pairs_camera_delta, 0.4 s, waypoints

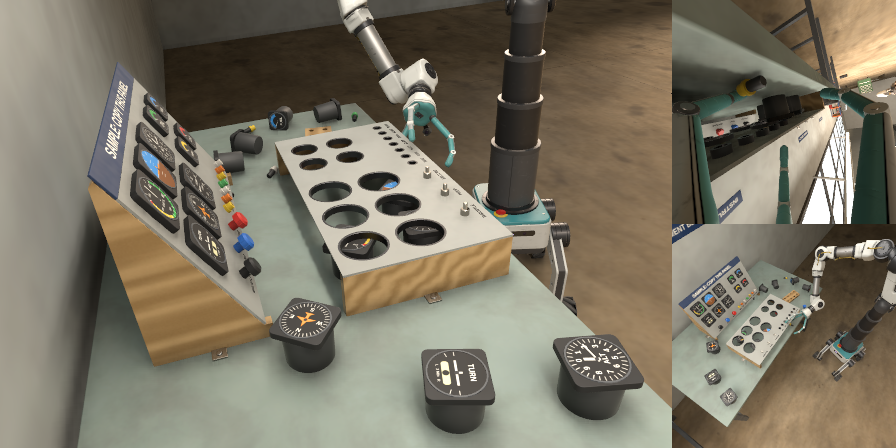R 195 -154 1233, -10 80 -59, 62 -41 -67, 122, tips 0 -67 199, 58 34 199, -58 34 199. Base. Camera 1392, -8 -85 -53

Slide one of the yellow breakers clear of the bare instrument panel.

position x=+18 y=-4 z=+4 rotation rx=-0.1 ry=-6.8 rz=-5.3 grip=-3 thumb thumb_x=+0 thumb_y=+1 thumb_z=+1 index index_x=-2 index_y=-1 index_z=+0 middle middle_x=+1 middle_y=-1 middle_z=+1 | base forward=+0 left=+0 turn_left=+0.0
